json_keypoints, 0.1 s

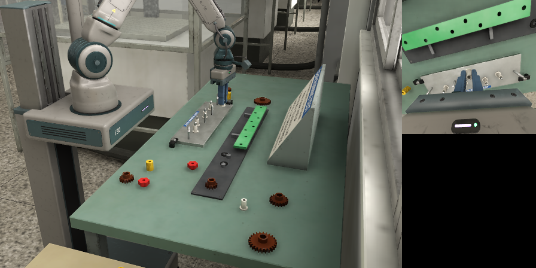R 421 249 105, 0 0 -100, -16 -99 0, 13. Base. Camera 782 -1084 632, -29 86 -43, 95 31 0
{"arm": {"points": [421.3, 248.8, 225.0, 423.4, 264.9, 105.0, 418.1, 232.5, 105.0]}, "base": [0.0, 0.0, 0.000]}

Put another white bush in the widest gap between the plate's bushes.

{"arm": {"points": [409.7, 262.0, 224.9, 410.5, 271.8, 104.9, 407.8, 251.9, 104.9]}, "base": [-0.1, 0.0, 0.000]}
